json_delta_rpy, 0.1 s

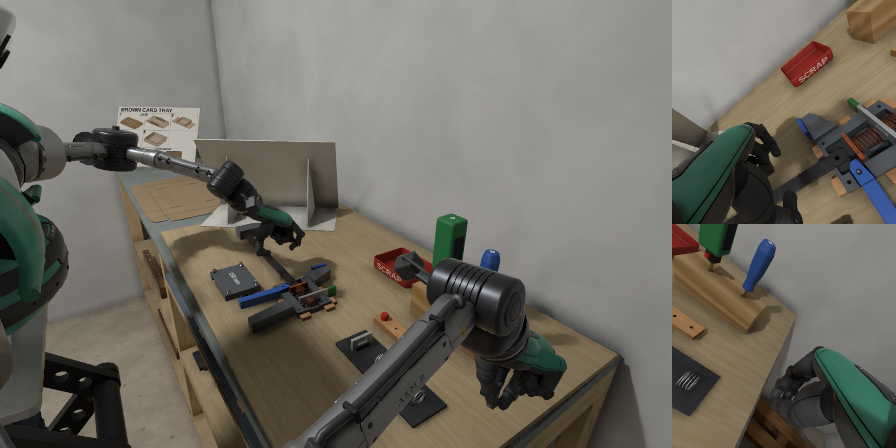R 546 -439 123, 0 0 -100, 100 0 0, 0, tips 15 41 124, 23 50 125, 6 50 125, -10 41 61, -21 40 54. L 518 128 73, 0 -1 -100, -100 1 0, 29, tips 16 -16 108, 16 -77 109, 6 -44 75, -10 -40 66, -22 -40 59. Base. Camera 188 -630 508, 50 77 -40, 84 -54 0

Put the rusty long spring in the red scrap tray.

{"left": {"position": {"x": 0.0, "y": -21.2, "z": -0.5}, "grip": 0.18}}
